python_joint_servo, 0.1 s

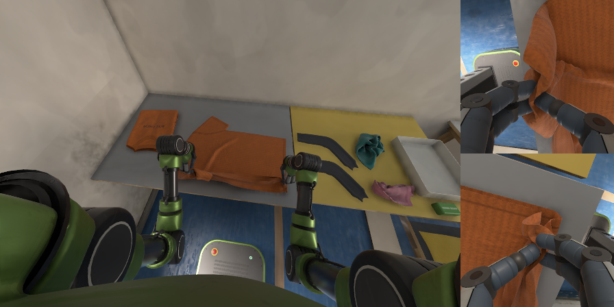R joints 3 1 110 14 -82 159, 494 -216 84, -14 -1 -99, -93 -35 14, 0, tips 0 -6 141, 12 7 144, -12 7 144. L joints 8 0 125 12 -96 164, 450 253 158, -16 0 -99, 96 -22 -15, 0, tips 0 5 140, 12 -8 144, -12 -8 144. Torso joints 660. Base. Head 8 56. Camera 103 10 854, 55 8 -83, 14 -99 0
right.servo_j([0.048, 0.023, 1.917, 0.245, -1.431, 2.779])
right.gripper.move(0.000)
right.move_thumb(0.000, -0.006, 0.141)
right.move_index(0.012, 0.007, 0.144)
right.move_middle(-0.012, 0.007, 0.144)
left.servo_j([0.144, -0.006, 2.183, 0.216, -1.669, 2.867])
left.gripper.move(0.000)
left.move_thumb(0.000, 0.005, 0.140)
left.move_index(0.012, -0.008, 0.144)
left.move_middle(-0.012, -0.008, 0.144)
torso.move(0.660)
base.move(0.000, 0.000, 0.000)
head.move(0.140, 0.978)

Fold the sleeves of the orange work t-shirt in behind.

right.servo_j([0.047, 0.083, 1.849, 0.244, -1.467, 2.789])
right.move_thumb(0.000, 0.016, 0.128)
right.move_index(0.012, -0.010, 0.135)
right.move_middle(-0.012, -0.011, 0.135)
left.servo_j([0.138, 0.076, 2.067, 0.213, -1.678, 2.873])
left.move_thumb(0.000, -0.015, 0.128)
left.move_index(0.012, 0.009, 0.136)
left.move_middle(-0.012, 0.009, 0.135)
